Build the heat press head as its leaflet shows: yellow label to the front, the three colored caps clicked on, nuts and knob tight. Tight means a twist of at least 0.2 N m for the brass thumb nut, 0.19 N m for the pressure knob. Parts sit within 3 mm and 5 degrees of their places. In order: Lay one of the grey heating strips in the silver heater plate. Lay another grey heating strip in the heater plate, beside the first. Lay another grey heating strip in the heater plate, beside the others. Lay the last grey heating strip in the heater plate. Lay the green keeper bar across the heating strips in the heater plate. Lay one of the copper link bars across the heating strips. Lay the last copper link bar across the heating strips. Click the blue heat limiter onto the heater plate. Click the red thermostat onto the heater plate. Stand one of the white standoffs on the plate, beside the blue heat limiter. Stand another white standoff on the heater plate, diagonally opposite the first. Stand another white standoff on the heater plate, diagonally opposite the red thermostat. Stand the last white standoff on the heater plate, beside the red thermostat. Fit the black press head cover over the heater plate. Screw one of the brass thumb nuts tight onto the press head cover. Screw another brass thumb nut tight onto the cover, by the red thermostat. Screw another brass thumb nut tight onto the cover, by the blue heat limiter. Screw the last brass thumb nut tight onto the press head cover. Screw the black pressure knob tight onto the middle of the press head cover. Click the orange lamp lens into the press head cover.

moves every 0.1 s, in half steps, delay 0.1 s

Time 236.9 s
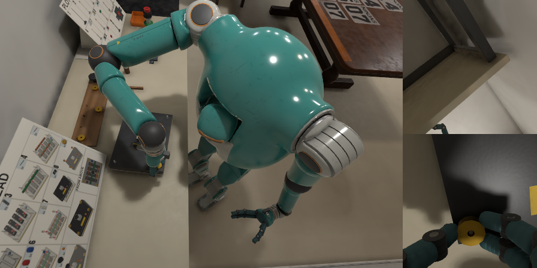C560 R482682315500600500539500592018t500482645i512517646m488516646e439621376 L575734270409484462540442429126t500575645i512426647m488426647e610672304

R498500504500614500500t500508497m500496499
R498500504502614501500t500508497i500496499
R500500504502612501500t500509497i500495499m500495499e511528506
R500500504500612500500
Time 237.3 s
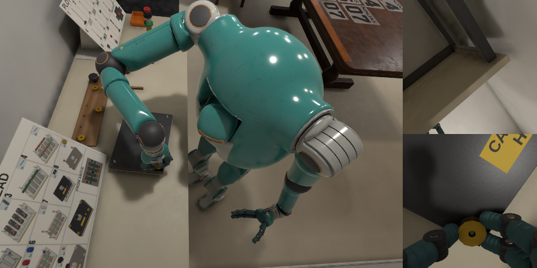C560 R482682315500600500591500541017t500483645i512517646m488517646e441627378 L575734270409484462540442429126t500575645i512426647m488426647e610672304

R500502504500610500500i500494498m500493498
R503502504502598501500m500494498
R503500504502580501500t500506497i500495498
R501500503500548500500t500506498i500496499m500495499
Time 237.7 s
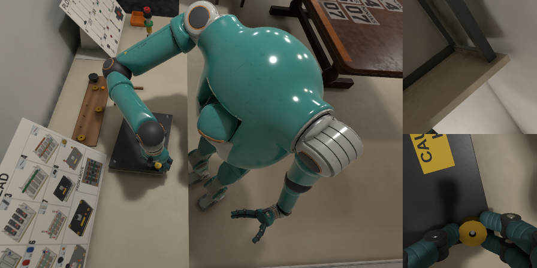C560 R481682315500600500594500466017t500483645i512517646m488517646e444634380 L575734270409484462540442429126t500575645i512426647m488426647e610672304

hold
hold
hold
R502500501502496501500t500503499i500497499m500497499
